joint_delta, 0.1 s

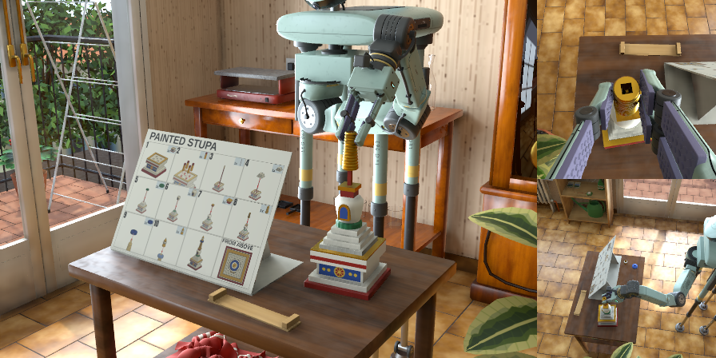R joints -74 94 46 67 98 92 8, 770 424 311, 65 0 -76, 0 -100 0, 25. Torso joints 577. Base. Camera 1862 1056 606, -76 -58 -29, -61 79 -2

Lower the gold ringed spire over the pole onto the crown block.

R485467511538506485493475 B500500500
